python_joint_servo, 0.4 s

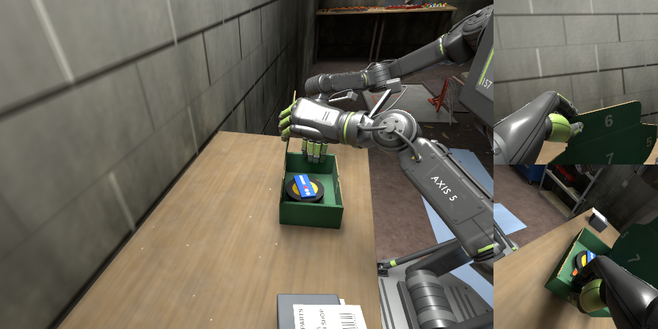R joints 44 38 -51 96 84 -74 -49, 443 -110 865, 0 1 -100, 0 100 1, 5, tips 15 35 124, 20 54 125, 4 55 125, -12 56 121, -27 55 109. L joints 35 45 -38 124 23 -41 67, 525 85 1076, 45 -63 -63, -82 0 -58, 0, tips 17 -43 124, 21 -58 126, 5 -53 125, -12 -50 121, -28 -51 109. Torso joints 444. Base. Camera 514 649 1356, 18 -81 -56, -98 -17 -6
right.servo_j([0.775, 0.659, -0.887, 1.670, 1.458, -1.285, -0.854])
right.gripper.move(0.005)
right.move_thumb(0.015, 0.035, 0.124)
right.move_index(0.020, 0.054, 0.125)
right.move_middle(0.004, 0.055, 0.125)
right.move_ring(-0.012, 0.056, 0.121)
right.move_little(-0.027, 0.055, 0.109)
left.servo_j([0.618, 0.781, -0.660, 2.156, 0.407, -0.713, 1.172])
left.gripper.move(0.000)
left.move_thumb(0.017, -0.043, 0.124)
left.move_index(0.021, -0.058, 0.126)
left.move_middle(0.005, -0.053, 0.125)
left.move_ring(-0.012, -0.050, 0.121)
left.move_little(-0.028, -0.051, 0.109)
torso.move(0.444)
base.move(0.000, 0.000, 0.000)

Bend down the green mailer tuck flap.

right.servo_j([0.778, 0.655, -0.887, 1.663, 1.459, -1.287, -0.855])
right.gripper.move(0.000)
right.move_thumb(0.017, 0.054, 0.117)
right.move_index(0.020, 0.043, 0.121)
right.move_middle(0.004, 0.049, 0.123)
right.move_ring(-0.012, 0.054, 0.120)
left.servo_j([0.261, 0.652, -0.510, 2.127, -0.058, -0.313, 1.120])
left.move_thumb(0.016, -0.059, 0.117)
left.move_index(0.020, -0.043, 0.120)
left.move_middle(0.005, -0.046, 0.122)
left.move_ring(-0.012, -0.048, 0.120)
